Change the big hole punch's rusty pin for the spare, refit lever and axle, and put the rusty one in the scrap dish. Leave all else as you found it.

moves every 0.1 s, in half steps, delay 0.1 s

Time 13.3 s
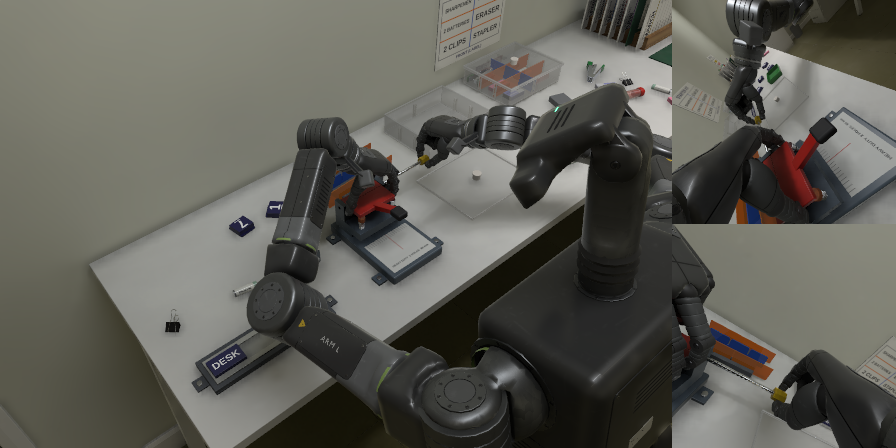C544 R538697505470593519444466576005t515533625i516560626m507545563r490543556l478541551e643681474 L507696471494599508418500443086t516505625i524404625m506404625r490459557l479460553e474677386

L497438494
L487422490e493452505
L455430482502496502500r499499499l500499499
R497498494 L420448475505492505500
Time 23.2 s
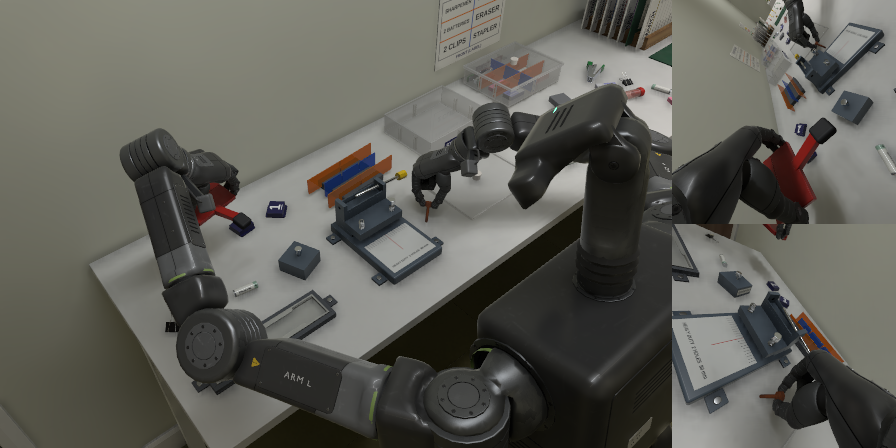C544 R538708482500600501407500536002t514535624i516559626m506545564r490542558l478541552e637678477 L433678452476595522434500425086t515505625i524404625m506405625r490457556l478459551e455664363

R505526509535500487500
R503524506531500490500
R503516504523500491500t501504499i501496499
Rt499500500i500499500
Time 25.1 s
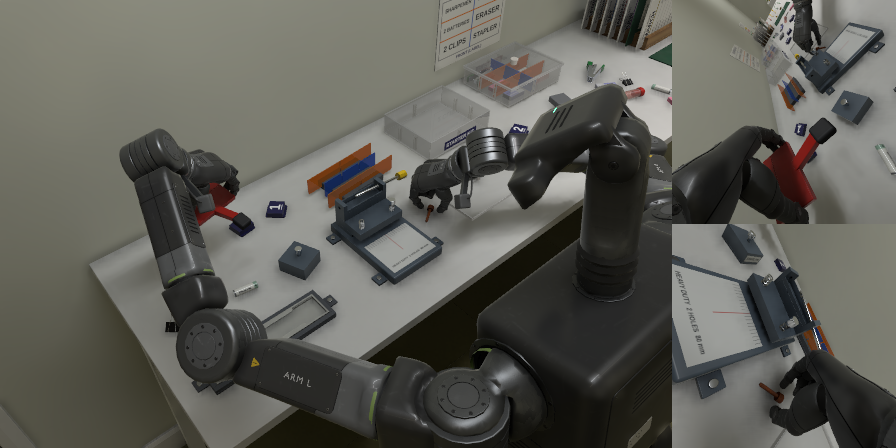C544 R539714485510597524407500536015t515525625i515568626m506543572r490541565l478540559e634680477 L432678452476595522434500425086t515505625i524404625m506405625r490457556l478459551e455664363

R502492498m500501502r500499501
R502466498
R500432498
R498398498
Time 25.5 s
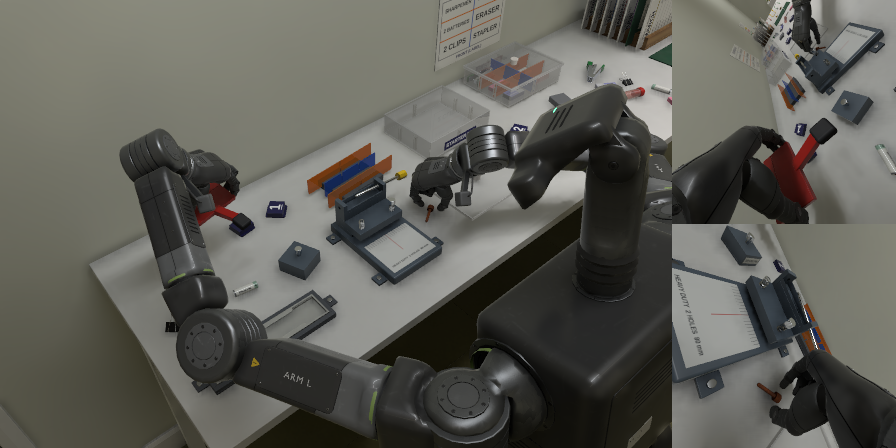C544 R539711485510597524407500536015t515525625i515568626m506543574r490540566l478540559e634680477 L432679452476595522434500425086t515506624i525404625m506405625r490457556l478459551e455664363

R491382493500498500500e466448517
R467392478502490500500
R436416460504480499500
R410454444504472499500
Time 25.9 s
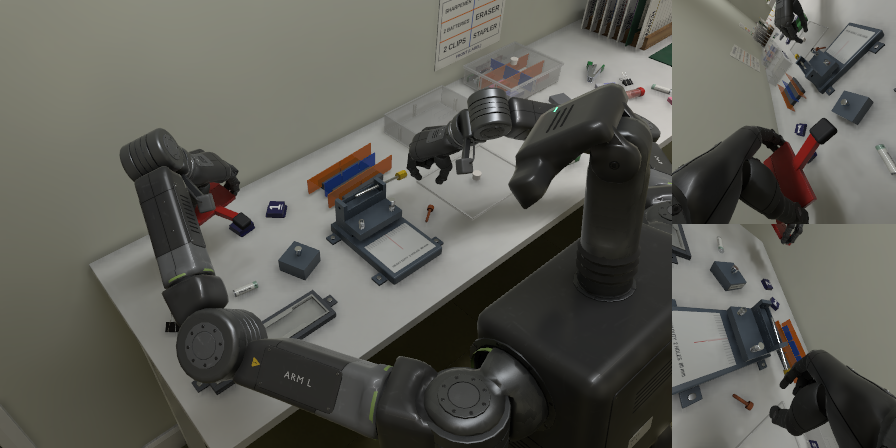C544 R535691483509597525405500532015t515525625i515568626m506544574r490540566l478540559e628671480 L433678452476594522434500425086t515506624i525404625m506405625r490457556l478459551e455664363

R395480438504468499500
R390496434504466499500
R390498434506466501500
R392496434506466501500e399492481
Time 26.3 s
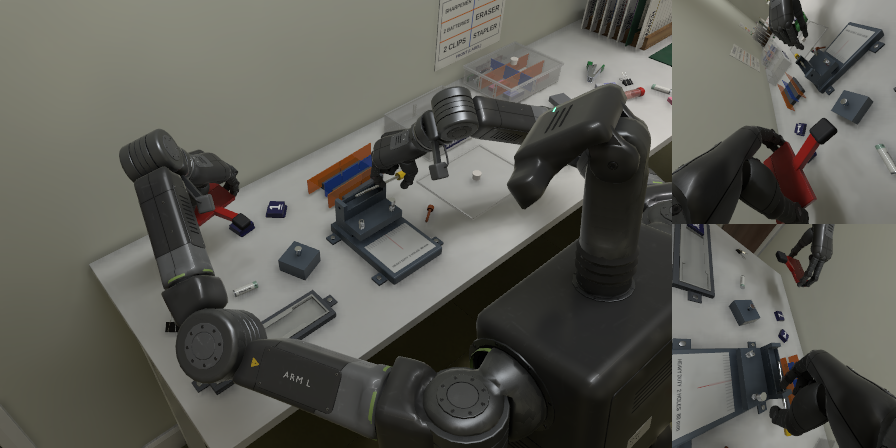C544 R515687472504596528401501512015t515525625i515568626m506544574r490540566l478540559e609669481 L432679452476595522434500425086t515506624i525404625m506405625r490457556l478459551e455664363

R390498434504466501500e400490477
R392498436504466501500
R390500436504466501500
R392504436504468501500
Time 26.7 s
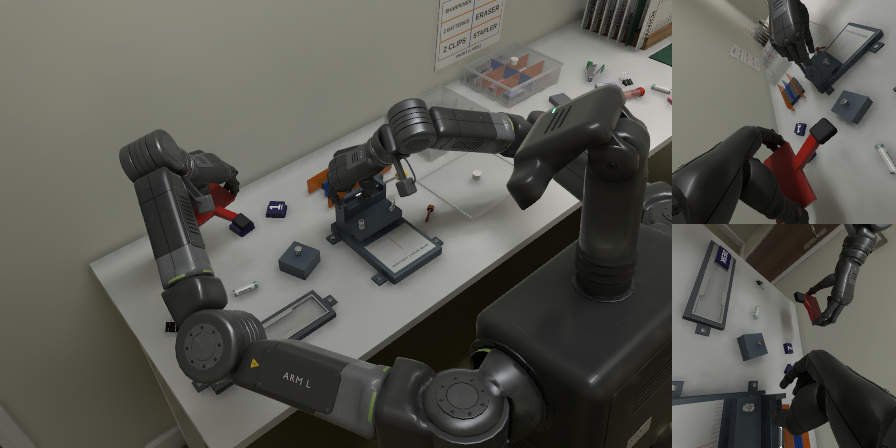C544 R494687460498595532400501491015t515525625i515568626m506544574r490540566l478540559e590668477 L432679452476595522434500425086t515506624i525404625m506405625r490457556l478459551e455664363

R394512436504470501500
R408532444502480502500
R428546457502490502500 Lt503455498i498528500
R458540475
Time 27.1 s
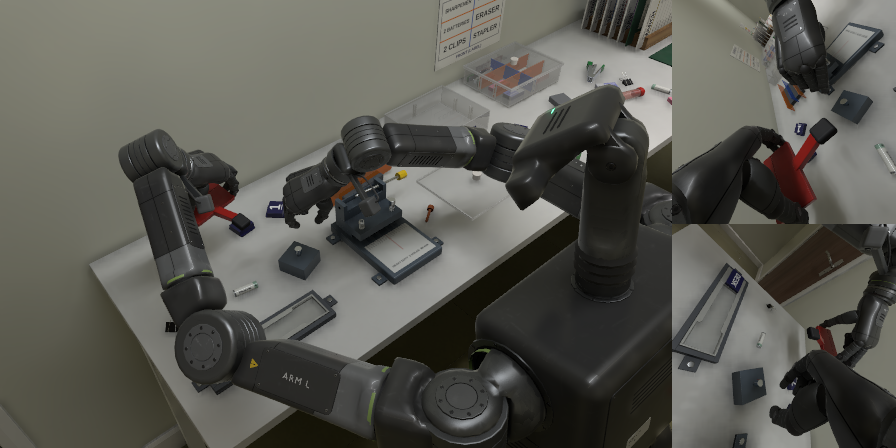C544 R475691449493594533403501474015t515525625i515568626m506544574r490540566l478540559e572667468 L432678452476595522434501425086t515506624i525404625m506405625r490457556l478459551e455664363

R485518490
hold
hold
hold
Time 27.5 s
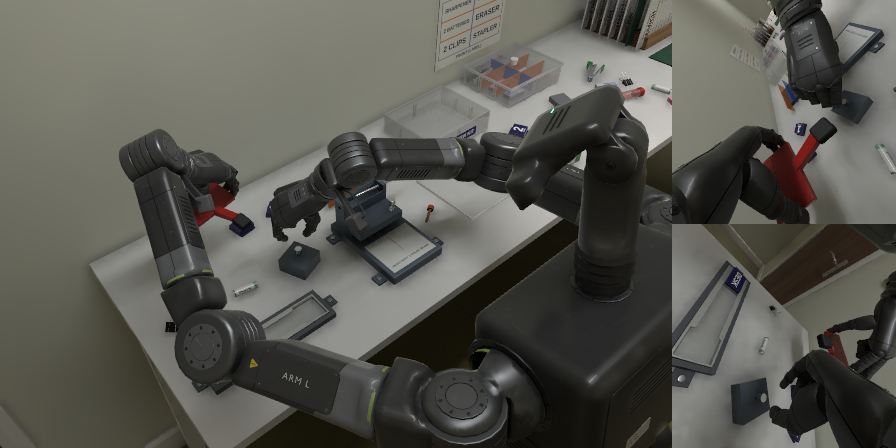C544 R471695447492594533404501474015t515525625i515568626m506544574r490540566l478540559e568670465 L432678452476595522434500425086t516506624i524404625m506405625r490457556l478459551e455664363

hold
R504522499
R506542499500500502500
R506554499
R504546499e508522499
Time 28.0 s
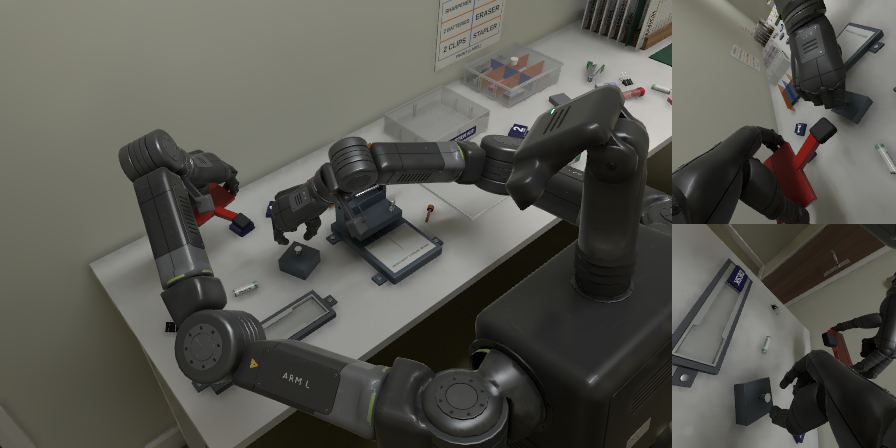C544 R471699447492594533403501474015t515525625i515568626m506544574r490540566l478540559e569672465 L432679452476595522434501425086t516506624i524404625m506405625r490457556l478459551e455664363

R504528499
R502510500
hold
Rt500504500i500495500
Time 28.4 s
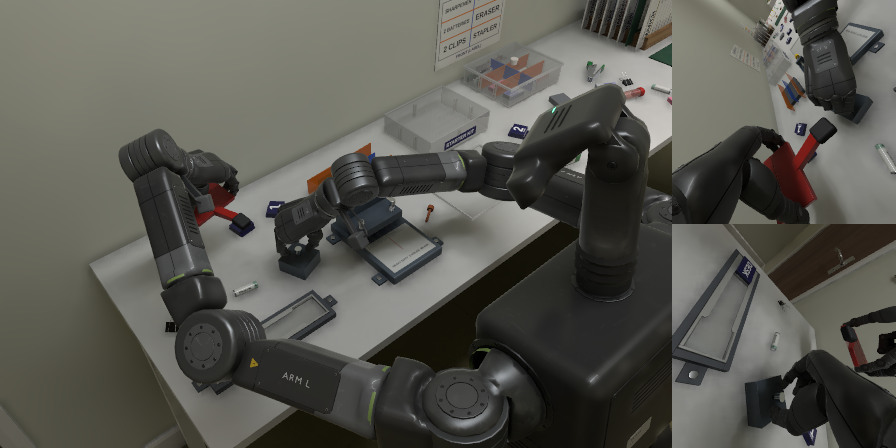C544 R471705447491594533403500474015t515525625i515568626m506544574r490540566l478540559e570675465 L432678452476595522434500425086t516506624i524404625m506405625r490457556l478459551e455664363

Rt500506500i500493500
Rt500506500i500493500
Rt500505500i501492500
Rt500505500i501493500
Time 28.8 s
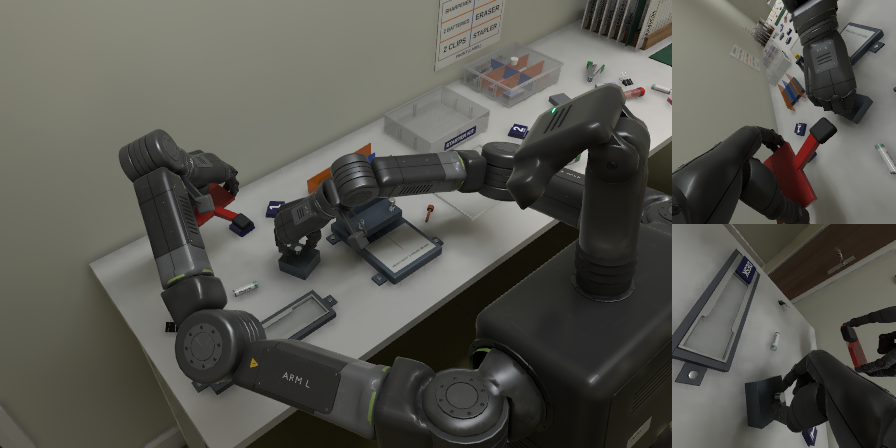C544 R471705447491594533403500474007t515530625i515562626m506544574r490540566l478540559e570675465 L432679452476595522434500425086t516506624i524404625m506405625r490457556l478459551e455664363

Rt500505500i501492500 Lt501455499
Rt500504499i501495498
Rt500508497i501491496m500500497r500500498l501500498
Rr500500497
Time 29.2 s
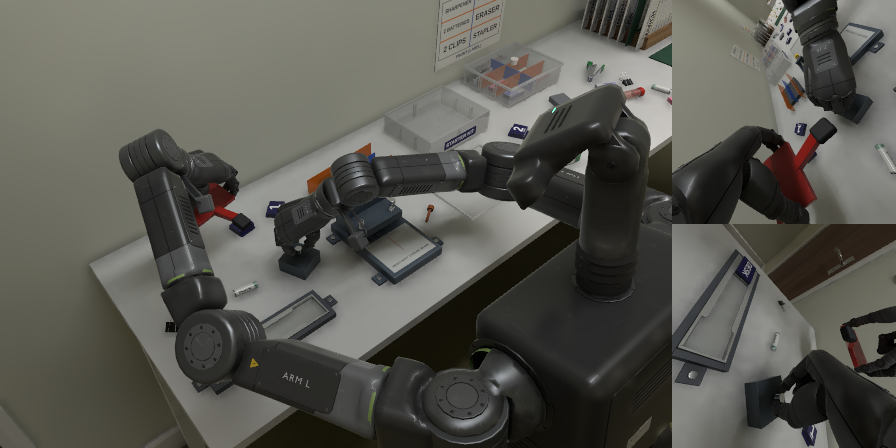C544 R471705447491594533404500474003t515532625i516557627m506544574r490540566l478540559e570675465 L432679452476595522434500425086t516506624i524404625m506405625r490457556l478459551e455664363

Rt501511497i501490497m500500497r500500497l501500497
Rt501510498m500500497r500500497
Rm500500497r500500497l500500498
Rm500500497r500500497l500500498
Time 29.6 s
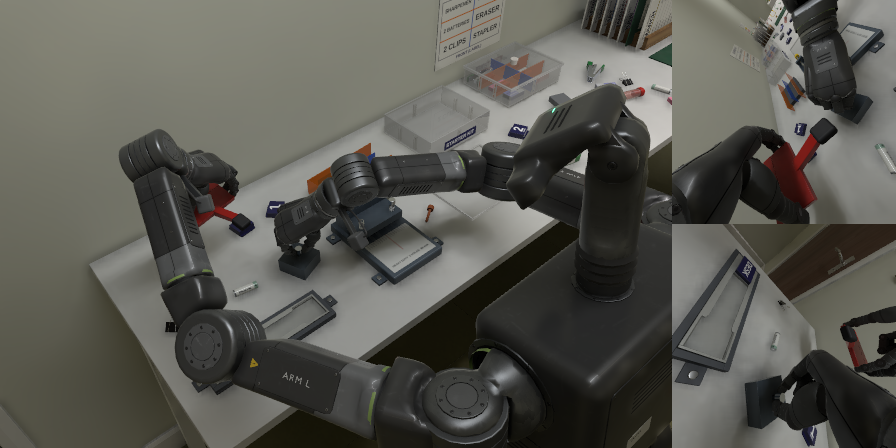C544 R471705447491594533404500474002t515533625i516557626m506544571r490540562l479540556e570675465 L432679452476595522434500425086t516507624i524405626m506406625r490457556l478459551e455664363

hold
R504486499m500500497r500501498l501501498
R504468499
R504436499
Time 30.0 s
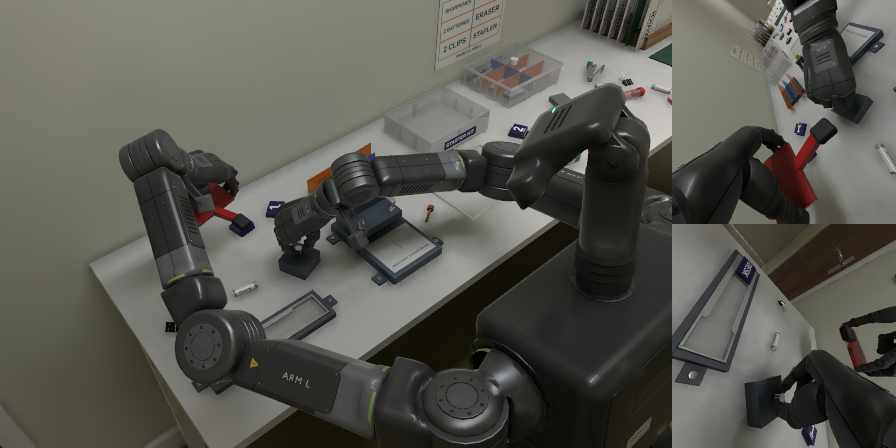C544 R471704447491594533403500474002t515533625i516557626m507544567r490540559l479540554e570675465 L432679452476595522434500425086t516507624i524405626m506406625r490457556l478459551e455664363

R504408499m500501498r500501499l500501499
R521398507500504500500
R553410521500510500500
R588440539500516500500t502510497r500501499
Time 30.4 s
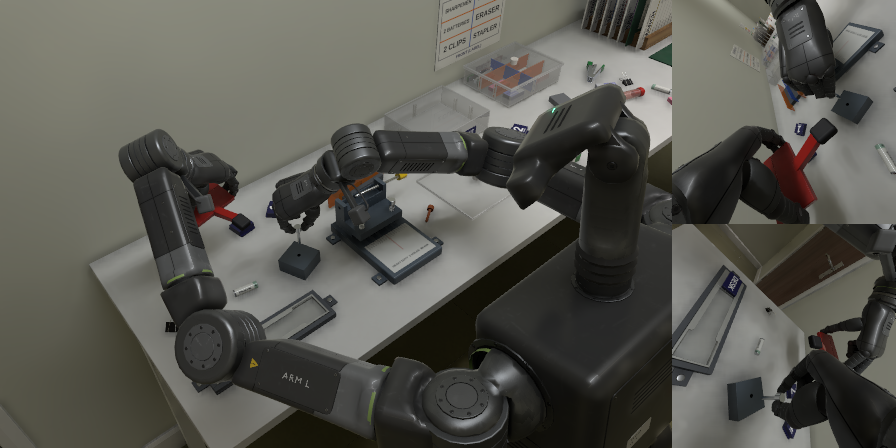C544 R473689447491594533403500475003t515533625i516557626m507545565r490541558l479541553e569667465 L432678452476595522434501425086t516507624i524405626m506406625r490457556l478459551e455664363

R610468550500520500500e581492550
R616490551500520500500e591502548
R614500549500522500500 Lt500454499
R592512538498518498500
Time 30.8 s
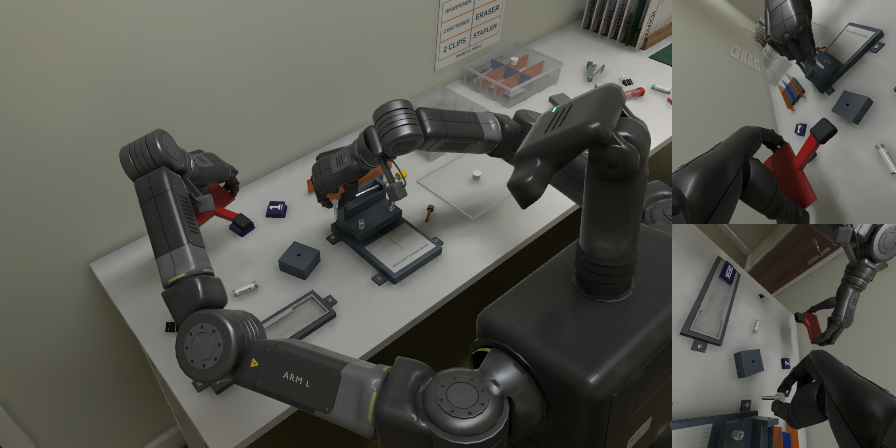C544 R492683456495594534401499487003t516533625i516557626m507545564r490542558l479542552e582665474 L432679452476595522434500425086t516507624i524405626m506406625r490457556l478459551e455664363

R554526523
R523528509
R506518501
hold
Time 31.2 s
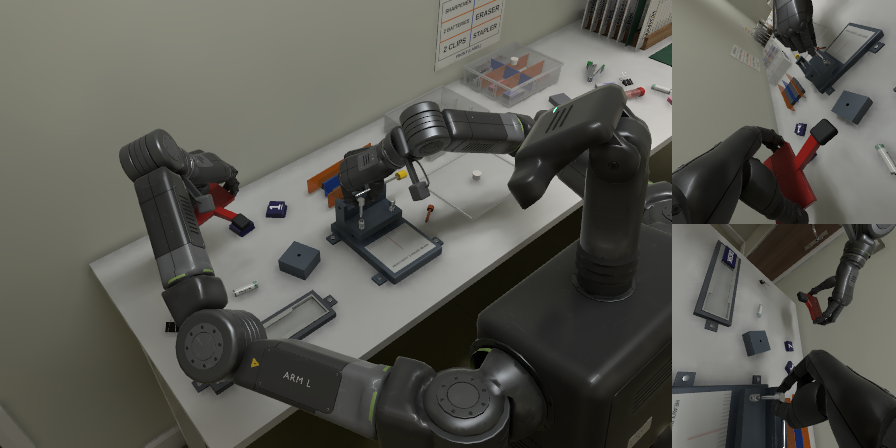C544 R502687460498594534400500493003t516533625i516557626m507545564r490542558l479542552e593668478 L432679452476595522434500425086t515507624i524405626m506406625r490457556l478459551e455664363

hold
hold
R502500498
R500504498
R500506498
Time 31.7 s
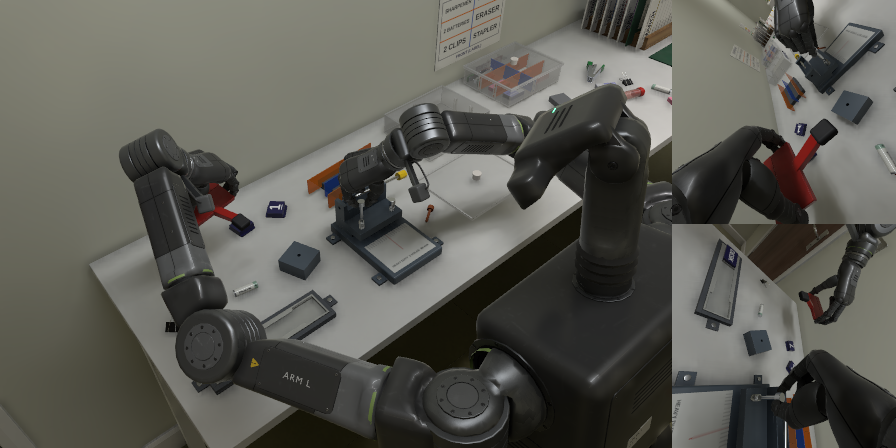C544 R502688460498594534400500493003t516533625i516557626m507545564r490542558l479542552e593669478 L432678452476595522434500425086t515507624i524405626m506406625r490457556l478459551e455664363

R500506500
R502504500
Lt503454499
R504504499
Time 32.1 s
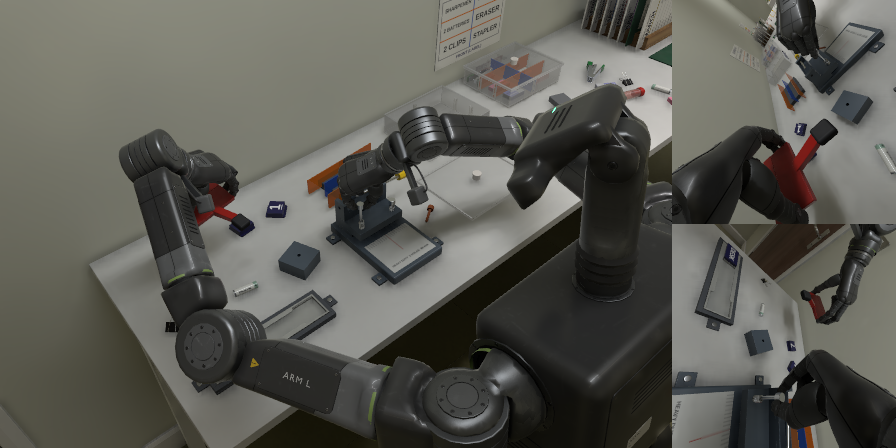C544 R501689460498594534400500493003t516533625i516557626m507545564r490542558l479542552e593669477 L432679452476595522434500425086t515507624i524405626m506406625r490457556l478459551e455664363

R502506500
R502510500
R502510500
R504510499
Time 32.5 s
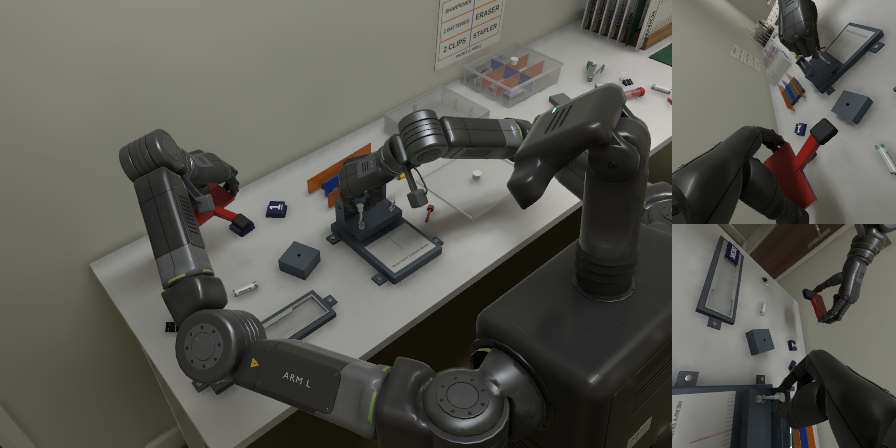C544 R501691460498594534400500493003t516533625i516557626m507545564r490542558l479542552e594670477 L432679452476595522434500425086t515507624i524405626m506406625r490457556l478459551e455664363

R504510499
R502510500
R502510498
R502510500
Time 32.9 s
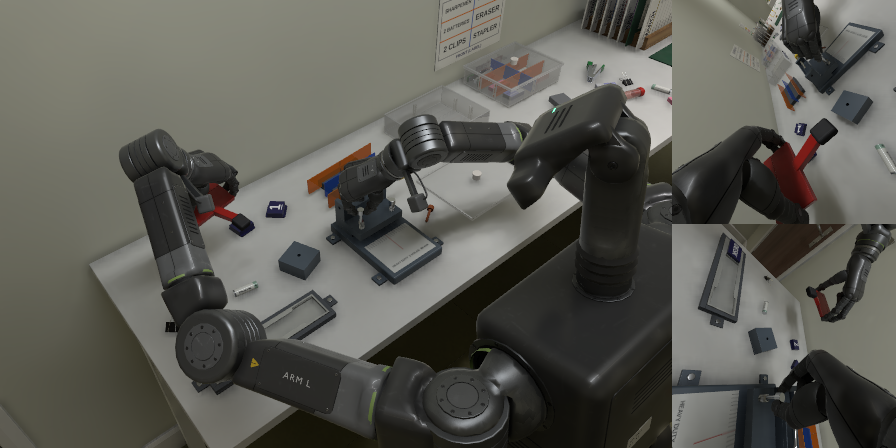C544 R501693460498594534400500493003t516533625i516557626m507545564r490542558l479542552e594672477 L432679452476595522434500425086t515507624i524405626m506406625r490457556l478459551e455664363

R502510498
R502512500
R502510498
R502510500
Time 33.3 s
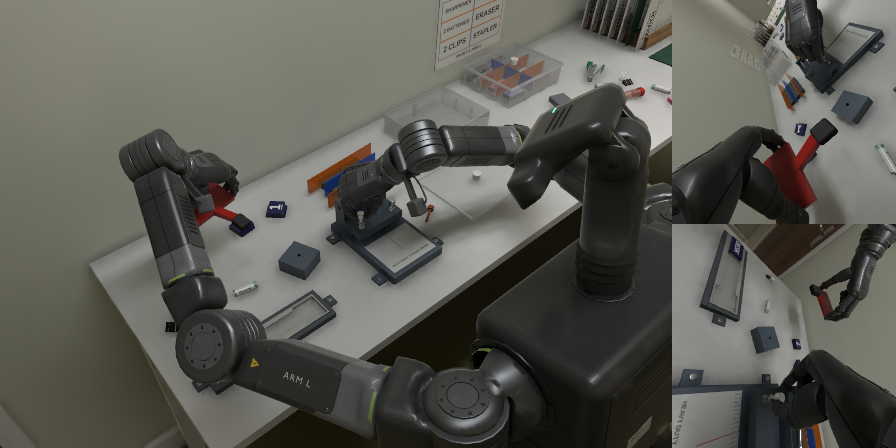C544 R501696460498594534400500493003t516533625i516557626m507545564r490542558l479542552e594673477 L432679452476595522434500425086t515507624i524405626m506406625r490457556l478459551e455664363

R502510500
R502510500
hold
hold
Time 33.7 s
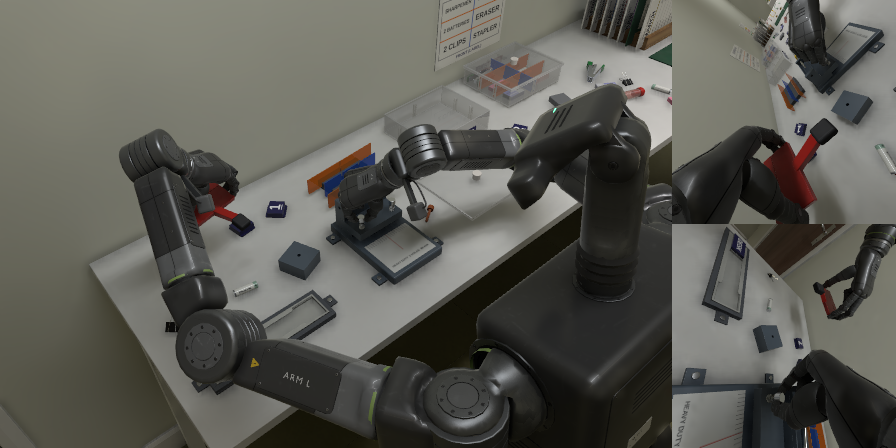C544 R501698460498594534400500493003t516533625i516557626m507545564r490542558l479542552e595674477 L432679452476595522434500425086t515507624i524405626m506406625r490457556l478459551e455664363

hold
Rt500505499i501495499
Rt501500500i500499500
Rt500499500i500501500
Rt500499500i500502500
Rt500498500i500502500
Rt500498500i499503500
Rt500493499i499509499m500500502r500499502l500499502
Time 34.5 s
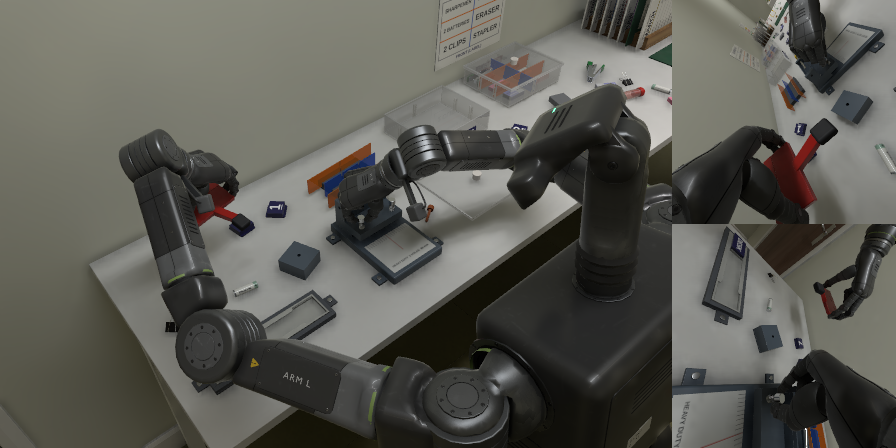C544 R501698460498594534400500493007t516530625i516559626m507545564r490542558l479542552e595675477 L432679452476595522434500425086t515507624i524405626m506406625r490457556l478459551e455664363

Ri499509499m500497504r500497503l500498504
Rt500497499m500498505r500499506l500500503
Rm500500503r500500505l500500503
Rt500501500m500500502l500500502
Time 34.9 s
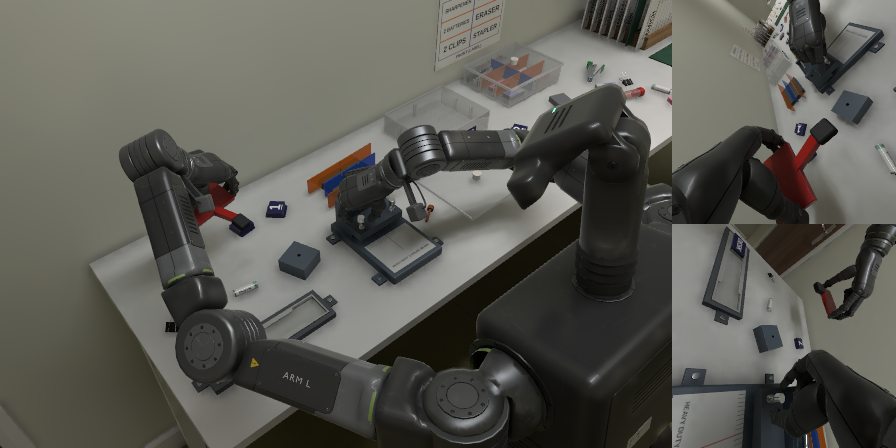C544 R501698460498594534400500493016t515524624i515568625m507543569r490540562l478541556e595675477 L432679452476595522434500425086t515507624i524405626m506406625r490457556l478459551e455664363

Rm500500502r500500502
R504480499r500500502l500500501
R504450501m500500502l500500501
R512432511499508506500m500500502
R526440527492522515500m499500502l501499502
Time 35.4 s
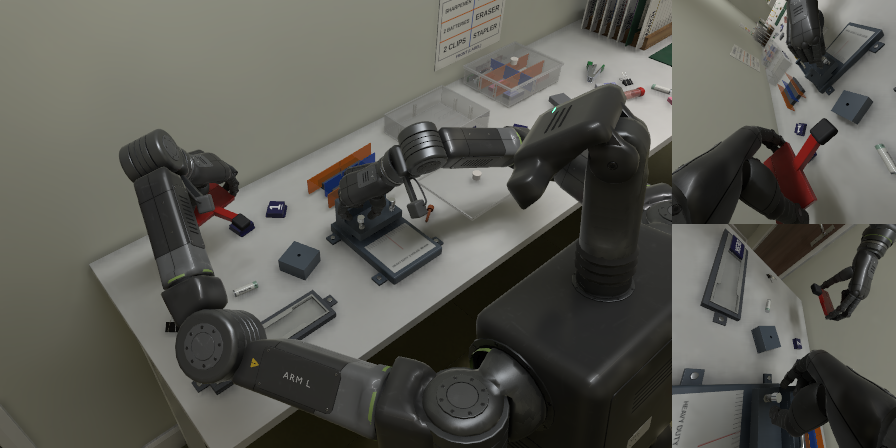C544 R502695460498594534400500493015t516525624i515568625m507543571r490540566l478540558e594673477 L432679452476595522434500425086t515507624i524405626m506406625r490457556l478459551e455664363

R543464547485536522500m499500502l501499501e558504514
R555484561480544529500m500501502e581520513
R559496567478548531500
R559498567476550533500m500501501
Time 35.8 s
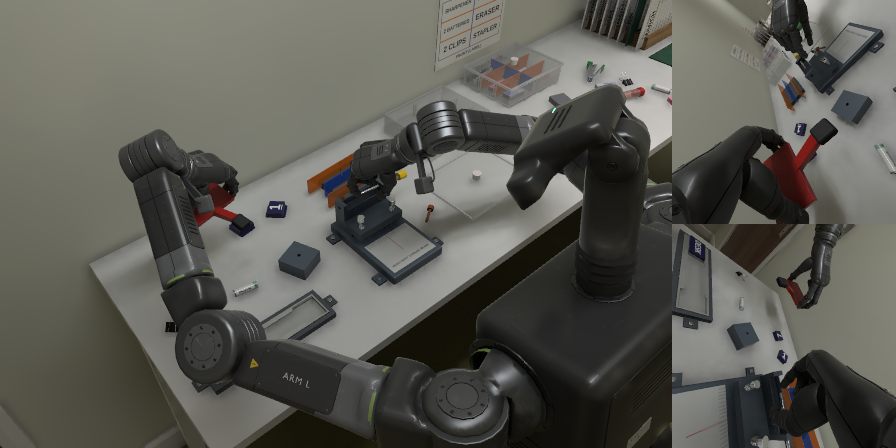C544 R507687467492596527402488513015t516525624i515569625m506543573r490540566l479539559e603672479 L432679452476595522434501425086t515507624i524405626m506406625r490457556l478459551e455664363

R559500565476552533500
R559500565476552533500
R559500565478552531500 Lt504454499i497527500
R559500565478552531500
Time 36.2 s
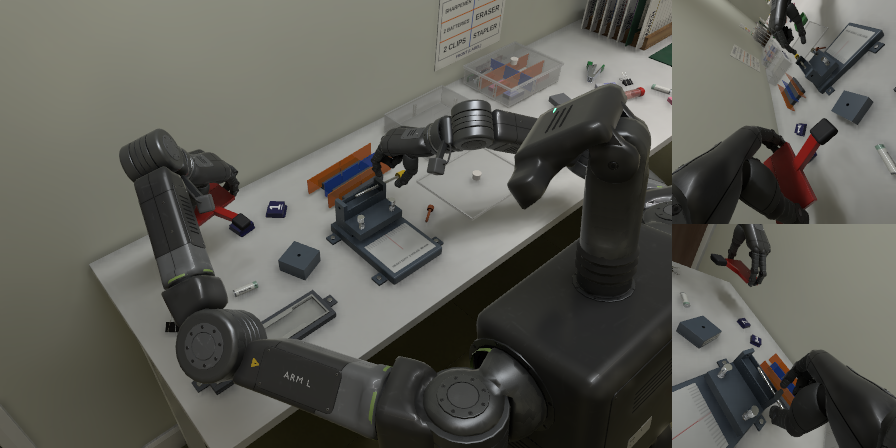C544 R518687480478596517416473547016t516525624i515568625m506543574r490540566l479539559e620679479 L432678452476595522434500425086t515507624i524405626m506406625r490457556l478459551e455664363

R552506560480548529500
R541516551481540527500
R521526537488528518500e531518488
R503536524493516509500 Lt500453499i499527500m500521497
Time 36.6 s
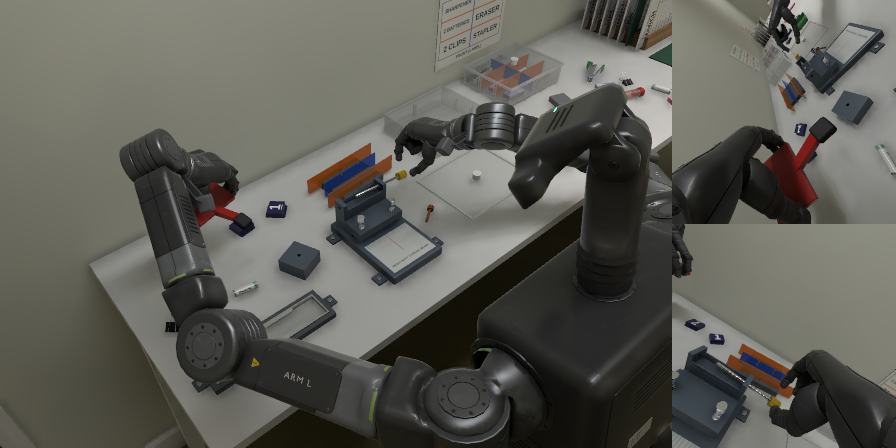C544 R527689491464593513441467573016t516525624i515569625m506543574r490540566l479539559e631684476 L432678452476595522434500425086t518507624i523405626m505406625r490457556l478459551e455664363

R490542513
R483544506
R486534502t499505500i500495500 Lt499454499
hold
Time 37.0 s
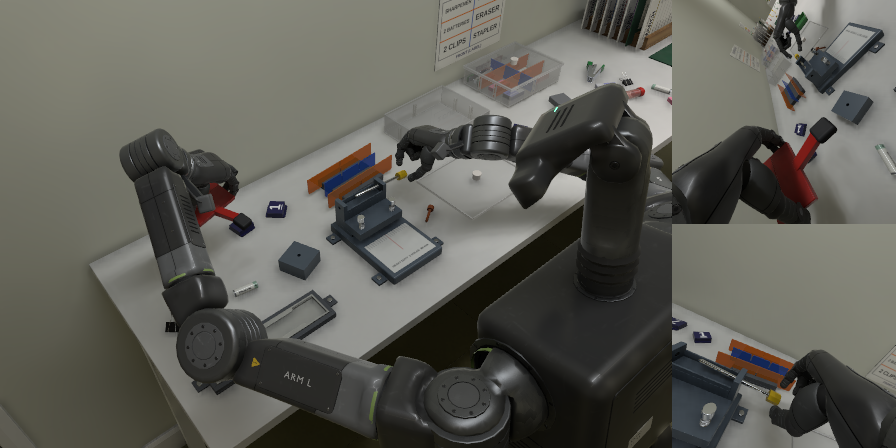C544 R526696495462592512447467578016t516525624i515569625m506543574r490540566l479539559e633687475 L432679452476595522434500425086t517507624i523405626m506406625r490457556l478459551e455664363

R500502498i501494500
Rt500504500i501494500
Rt500504500i500494500
Rt500504500i500494500
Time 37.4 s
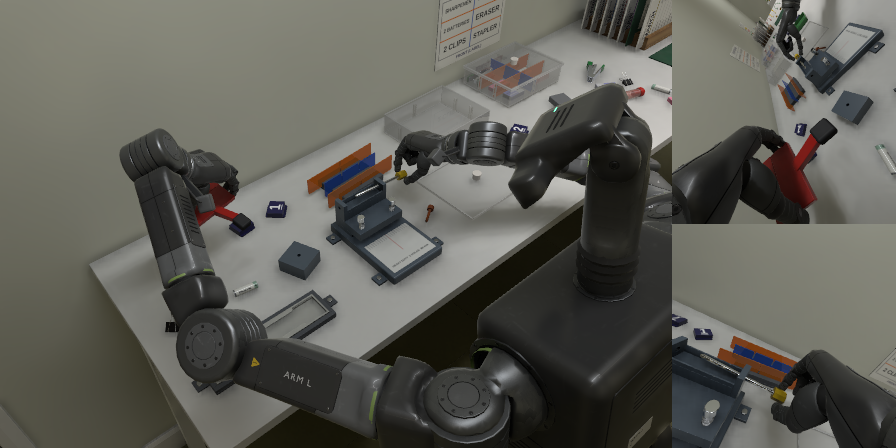C544 R525699495462591513447467578007t515530624i516562626m506544574r490540566l479539559e632688474 L432678452476595522434500425086t516507624i523405626m506406625r490457556l478459551e455664363

Rt500502499i500497499
Rt501506498i501493497m500500498r500500498l500500499 Lt500454499m500522497
Rt501509497i502491496m500500497r500500497l500500497
Rm500500497
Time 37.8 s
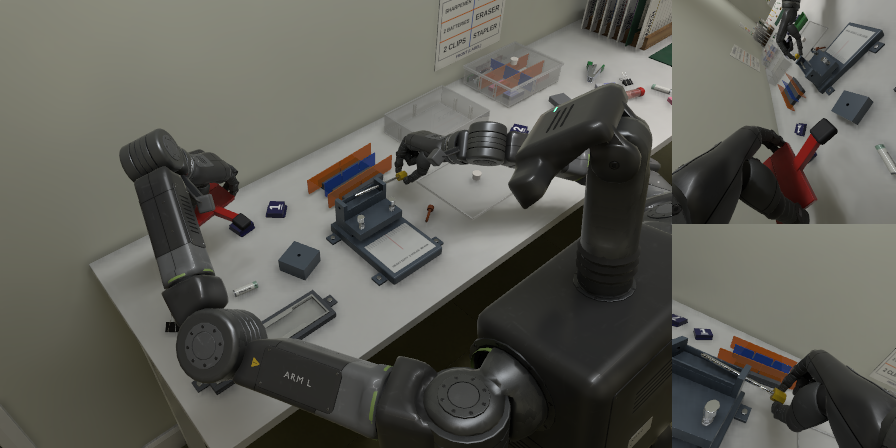C544 R525699495462592513447467578005t515531624i516559626m506544574r490540566l479539559e632688474 L432679452476595522434500425086t515507624i523405626m506406625r490457556l478459551e455664363

Rt501510497m500500497r500500497l501500497
Rm500500497r499500497
Ri501491498m500500497l501501498
Rm500500497r500500497l500500498
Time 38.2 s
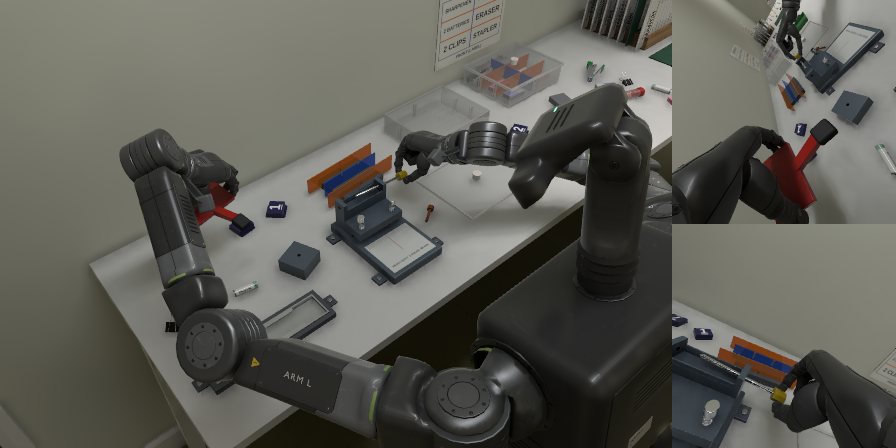C544 R525699495462592513447467578004t515532624i516559625m506544570r490540562l479539556e632688474 L432678452476595522434500425086t515507624i524405626m506406625r490457556l478459551e455664363

hold
R502498502m500500497r500501497l500500498 L508496499498500500500
R513494510504500497500 L537496507496502499500
R527492519507500493500m500500497l500501498 L573498516494506499500
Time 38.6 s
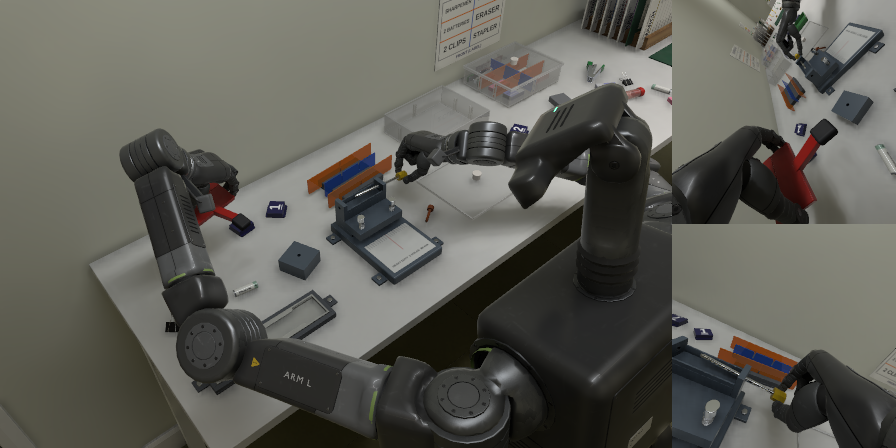C544 R525699495462592513447467578004t515532624i516559626m506544567r490540559l479540553e632688474 L433679452476595521434500425086t515507624i524405626m506406625r490457556l478459551e455664363

R536488527511500488500t501509498m500500497r500501498 L600498525492510497500
R540488529510500487500 L611500527490510497500
R536490527509500491500 L613500527489510495500
R533492524505500495500i501491497m500501499r499502499l500501499 L613500527490510497500e519500538
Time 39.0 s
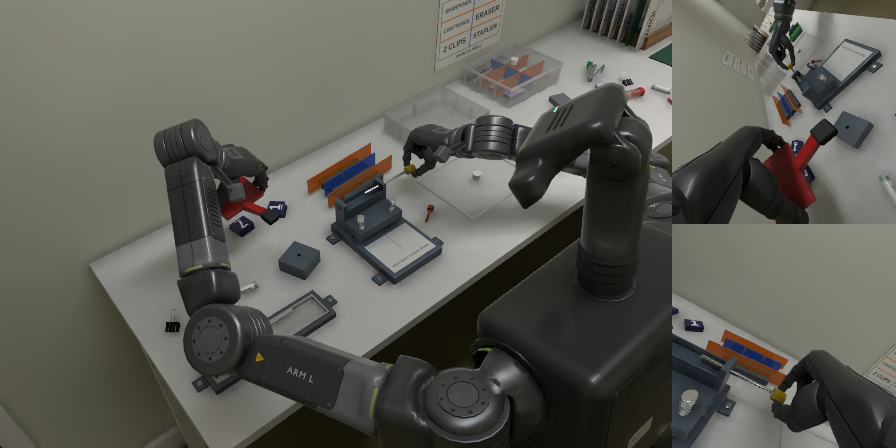C544 R531697500467593518445466576005t515532624i516559626m506544563r490542556l478541551e636686475 L448679456478596518431497428086t515507624i524405626m506406625r490457556l478459551e457666366

R529496522 L613498527489510495500e524498541
R527496521 L613498527489510495500e527494547
R520498513 L613498527489510495500e533496550
L613500527490510497500e535494552
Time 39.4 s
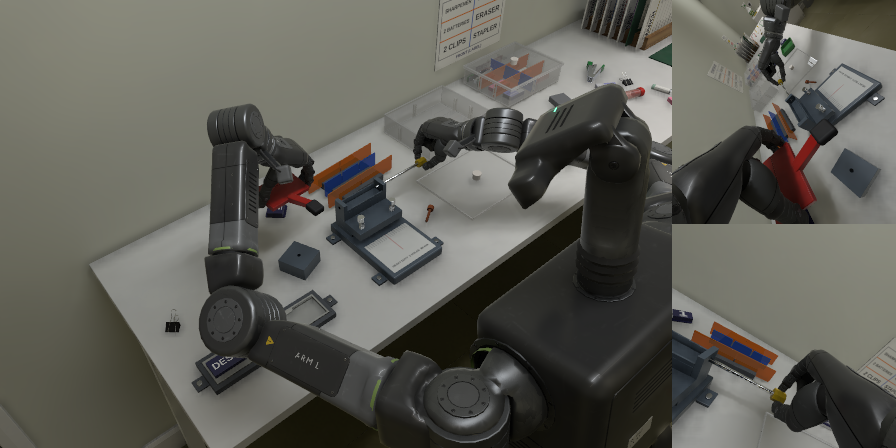C544 R537697505469593520444466576005t515532624i516559626m507545562r490543556l478542550e641683474 L469680461481597512426494433086t515507624i524405626m506406625r490457556l478459551e461666374

R502496498 L610498525490510497500
L610500525489510495500
L610500525489510495500
L604506526489510495500
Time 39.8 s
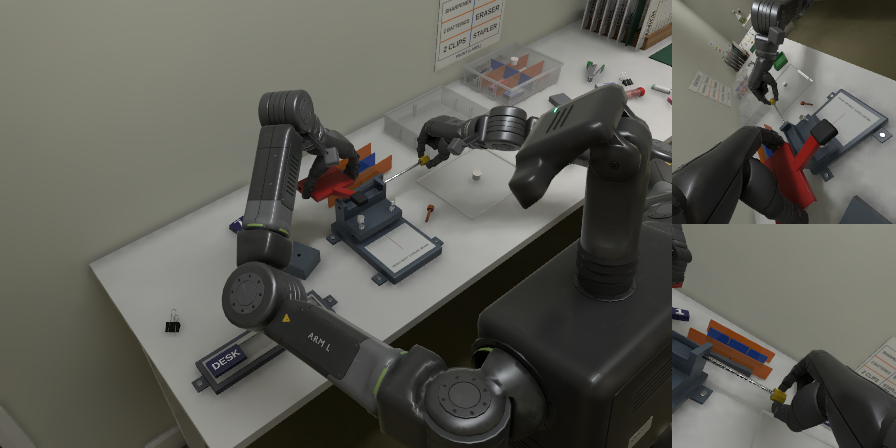C544 R538697505469593520444466576005t515532624i516559626m507545562r490543556l478542550e643683474 L490680467484598506422491438086t514507624i524405626m506406625r490457556l478459551e468665383

L582524521494508497500
L550542513
L523546505
L508538501
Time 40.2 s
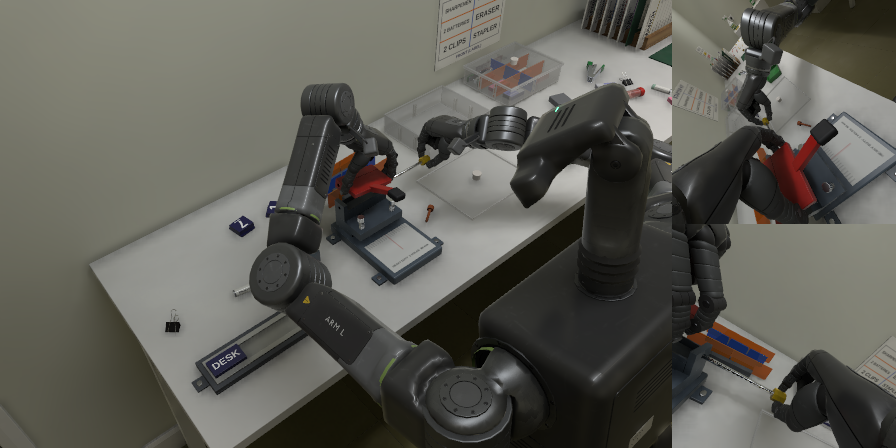C544 R538697505469593520444466576005t515532624i516559626m507545562r490543556l478542550e643683474 L507685471486599502419489443086t514507624i524405626m506406625r490457556l478459551e476666391

L506524501
L504516501502500498500
L502514500507500493500
L499516496510500487500
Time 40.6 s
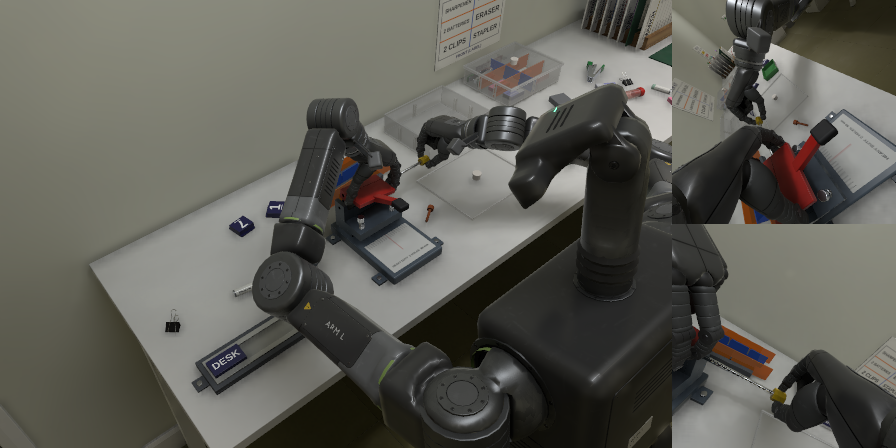C544 R538697505469593520444466576005t515532624i516559626m507545562r490543556l478542550e642683474 L508691472486599502419490443086t515507624i524406626m506406625r490457556l478459551e476670391

L497518494510502487500
L499518494507502491500
hold
hold
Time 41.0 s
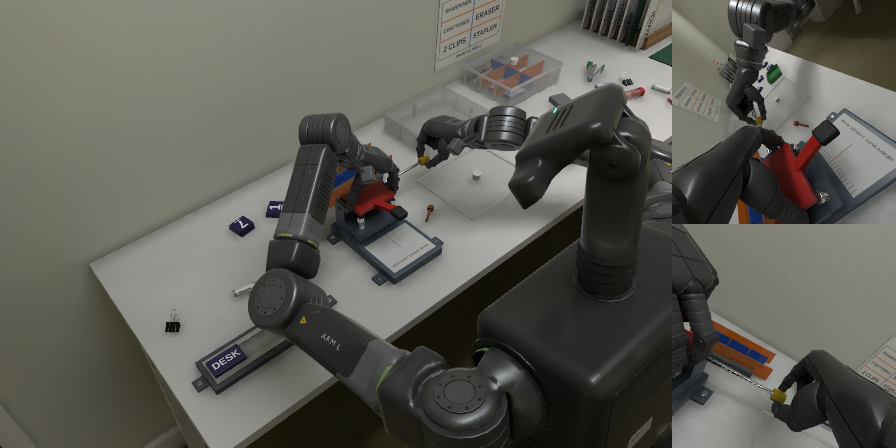C544 R538697505469593520444466576005t515532624i516559626m507545562r490543556l478542550e642683474 L508695472493599508418499443086t515507624i523406626m506407625r490457556l478459551e474676387

L500500498
hold
hold
L500498498500500500500
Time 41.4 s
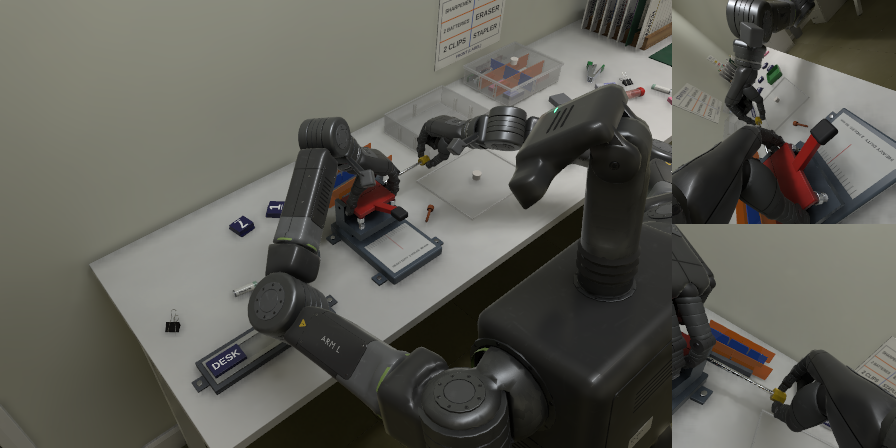C544 R538697505469593520444466576005t515532624i516559626m507545562r490543556l478542550e643683474 L508696472494599509418500443086t515508624i523406626m506407625r490457556l478459551e474677387

hold
R497496496
hold
hold
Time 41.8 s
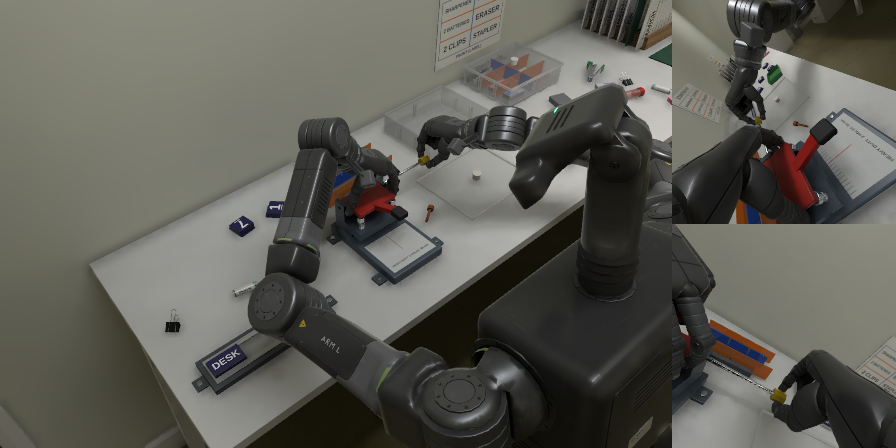C544 R538697505469593520444466576005t515532624i516559626m507545562r490543556l478542550e642683474 L508696472494599509418500443086t515508624i523406626m506407625r490457556l478459551e474677387

hold
Lt500465502i499519501m500516499
R499498496 Lt500488502i500507501m500505500
Lt500501500i500499500m500499500
L500498498t500501500i500499500m500499500
Lt500501500i500498500m500498500
Li500498500m500498500
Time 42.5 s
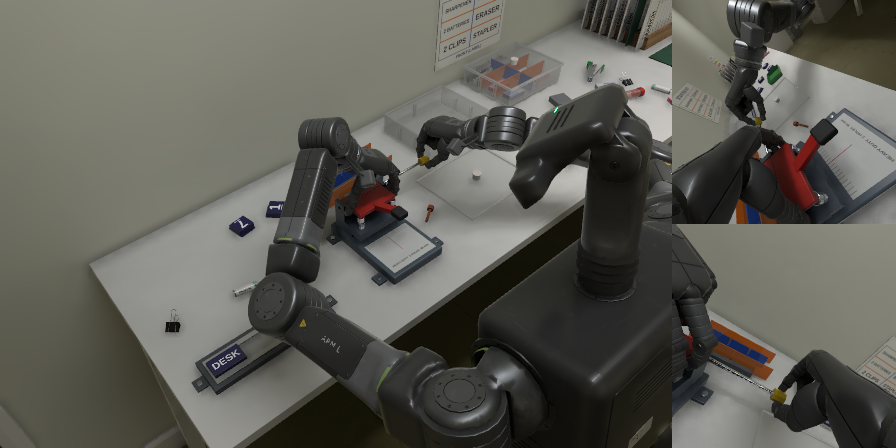C544 R537697505469593520444466576005t515532624i516559626m507545562r490543556l478542550e642683474 L508696472494599509418500443091t516511623i524404626m506405625r490457556l478459551e474677387

Lt500502499i500496500m500493500r500501501l500501501
Li500493499m500490500r500502504l501502503
Lt499501500i500493499l501502505
Lr500501507
hold
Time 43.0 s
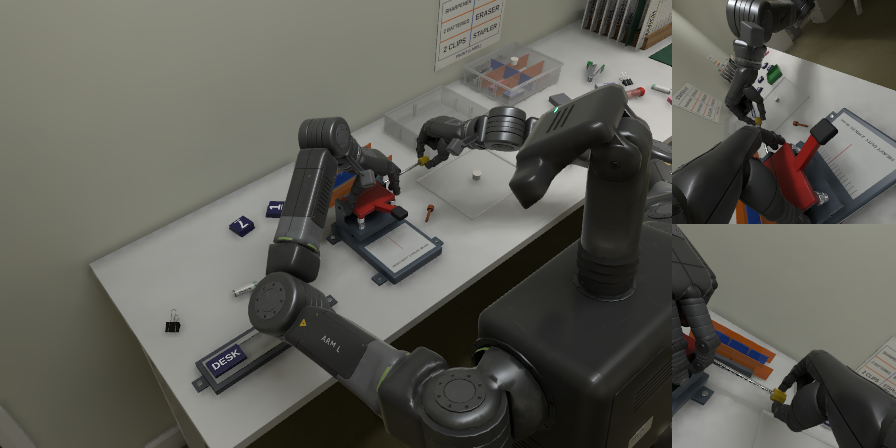C544 R537697505469593520444466576005t515532624i516559626m507545562r490543556l478542550e642683474 L508696472494599508418500443096t516513623i524396625m506395626r490459559l478461554e474677387

Lr500500504l500500502
L499494496r500500502
L501472496l500500502
L503446492r500500501e497466506
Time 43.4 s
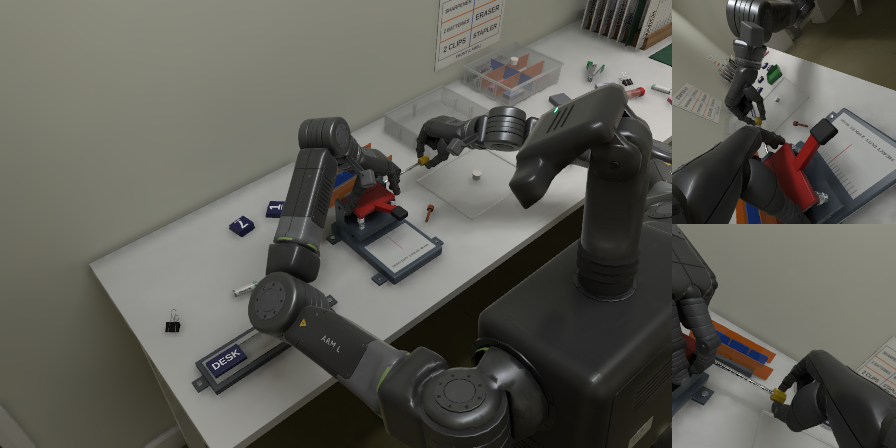C544 R537697505469593520444466576005t515532624i516559626m507545562r490543556l478542550e642683474 L508696472494599508418500443096t515513623i524396625m506394626r490460565l478461557e474677387

R493496491 L500428486l501500502
R481496482 L491428477502496502500
R465498468e463506509 L466438456505490505500
R454498460 L443448435509482509500
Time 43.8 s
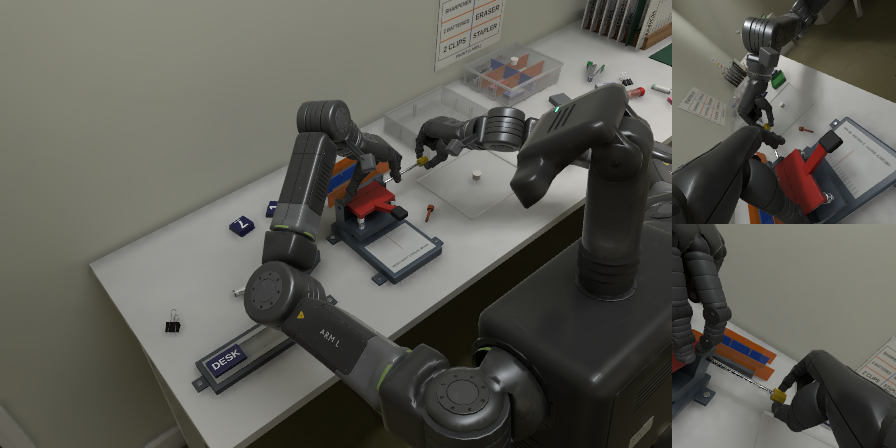C544 R536697504469593520444466576005t515532624i516559626m507545562r490543556l478542550e641684474 L508685470493599509418500442096t515513623i524396625m506394626r490460566l479461559e473671387

R445496453 L425460419512480511500
R443496451 L422466416512478511500
R441496449 L422468416512478511500
R445498451 L426468417512478511500
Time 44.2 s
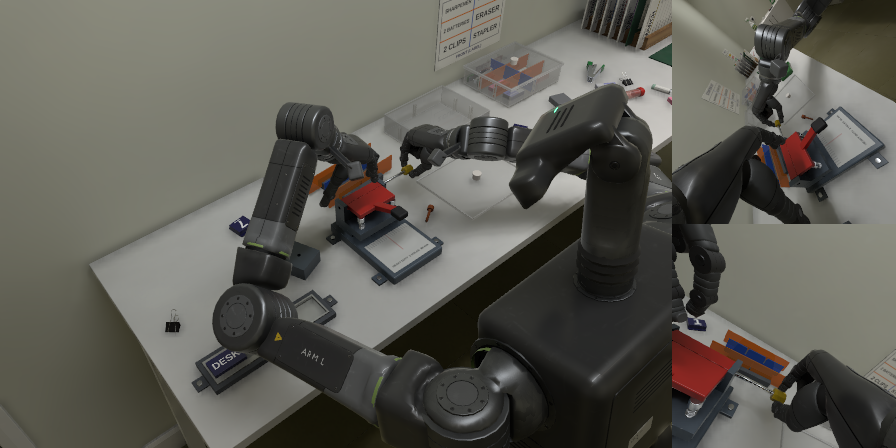C544 R527697496469593520444466576005t515532624i516559626m507545562r490543556l478542550e630686476 L495677457486598514426499433096t515513623i524396625m506394626r490460566l479461560e462670375

R454498460 L427468419512478511500
R468496472t500510497 L427468421510480511500e464490414
R477498479 L439474434507482509500
R481498482 L455478452505488507500
